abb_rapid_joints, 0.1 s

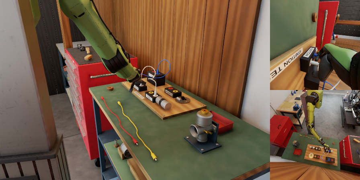R joints 4 29 56 1 -37, 521 -505 60, 44 -73 -53, 85 52 0, 8, tips 15 32 107, 17 65 108, 6 45 63, -10 43 56. Torso joints 921. Base. Camera -698 -320 518, 92 -10 -38, -12 -99 -3
MoveAbsJ [4.2,29.1,55.7,1.0,-37.2], vmax, fine, tool0;
g_MoveTo 8.3;
Set_thumb [14.7,31.6,106.6];
Set_index [17.5,64.6,108.4];
Set_middle [6.4,45.1,62.8];
Set_ring [-10.0,43.1,55.6];
Set_torso [920.6];
Set_base [0.0,0.0,0.0];

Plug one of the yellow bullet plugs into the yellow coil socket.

MoveAbsJ [4.0,29.1,56.0,0.8,-37.2], vmax, fine, tool0;
g_MoveTo 7.8;
Set_thumb [16.7,30.2,106.0];
Set_index [17.8,64.1,108.4];
Set_middle [6.4,44.1,68.8];
Set_ring [-10.0,42.0,60.8];
